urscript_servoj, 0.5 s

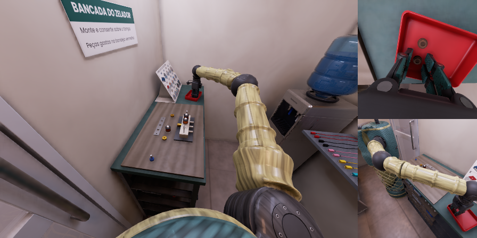R joints 108 52 54 47 -67 -82 -40, 867 -733 27, 1 0 -100, 50 -87 0, 32. Torso joints 562. Head -34 38. Camera 122 -50 543, 65 -44 -62, -56 -83 0
servoj([1.8821, 0.9141, 0.9397, 0.8252, -1.1674, -1.4232, -0.6995])
rq_move(182)
set_torso([0.562])
set_head([-0.5951, 0.6619])

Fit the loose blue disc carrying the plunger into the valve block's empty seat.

servoj([1.9710, 0.9391, 0.9310, 0.9125, -1.1993, -1.4741, -0.6048])
set_head([-0.5937, 0.6622])
